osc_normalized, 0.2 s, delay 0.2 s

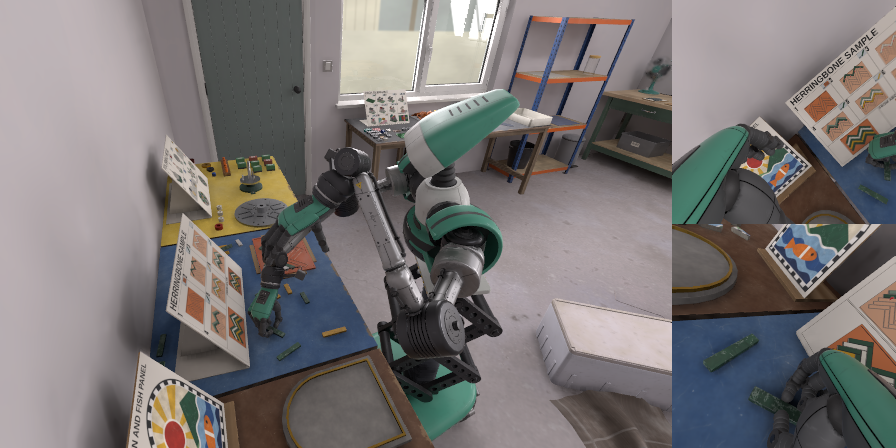R 541 200 0, -18 10 -98, 47 88 0, 3, tips 18 33 107, 18 58 108, 7 44 67, -10 40 60, -21 39 54. L 445 318 404, 0 0 -100, -98 -19 0, 96, tips 15 12 123, 21 -106 124, 4 -106 125, -13 -107 122, -28 -104 102. Base. Camera 383 881 837, -2 -84 -55, -100 1 3

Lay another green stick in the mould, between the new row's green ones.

[-0.002, -0.005, 0.051, 0.000, 0.000, 0.000, 1.00, 0.000, 0.000, 0.000, 0.000, 0.000, 0.000, 0.000, 0.000, -0.012, 0.001, 0.005, -0.008, -0.002, 0.005, -0.008, 0.000, 0.000, 0.000, 0.000, 0.000, 0.000, -1.00, 0.000, 0.000, 0.000, 0.000, 0.000, 0.000, 0.000, 0.000, 0.000, 0.000, 0.000, 0.000, 0.000, 0.000, 0.000, 0.000, 0.000, 0.000]
